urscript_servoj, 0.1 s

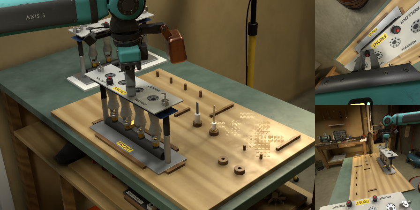R joints 10 -3 93 0 90 7, 616 -94 1059, 0 0 -100, 28 96 0, 15. Camera 218 -1101 1608, 37 79 -48, 89 -44 -5
servoj([0.1671, -0.0546, 1.6189, -0.0008, 1.5768, 0.1215])
rq_move(219)

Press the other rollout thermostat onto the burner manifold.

servoj([0.1660, -0.0547, 1.6284, -0.0008, 1.5672, 0.1226])
rq_move(254)
